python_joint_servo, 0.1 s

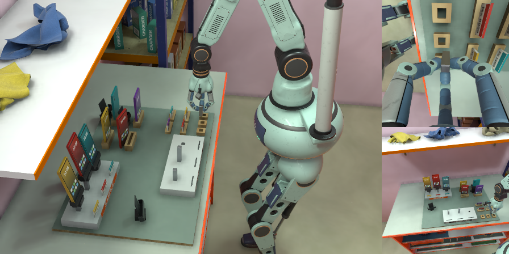R joints 6 13 138 -1 24 38, 305 -36 83, -2 -1 -100, 73 -68 0, 13, tips 0 -14 146, 12 8 146, -14 8 147. Torso joints 306. Base. Camera 514 1472 1231, -9 -77 -63, -99 11 0
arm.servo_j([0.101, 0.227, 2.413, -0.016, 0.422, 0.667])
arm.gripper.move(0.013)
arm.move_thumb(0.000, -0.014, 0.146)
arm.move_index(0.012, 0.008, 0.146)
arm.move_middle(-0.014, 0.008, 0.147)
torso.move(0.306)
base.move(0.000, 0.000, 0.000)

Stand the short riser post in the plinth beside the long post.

arm.servo_j([-0.045, 0.258, 2.317, -0.062, 0.518, 0.857])
arm.gripper.move(0.000)
arm.move_thumb(0.000, -0.008, 0.144)
arm.move_index(0.006, 0.000, 0.142)
arm.move_middle(-0.014, 0.007, 0.146)
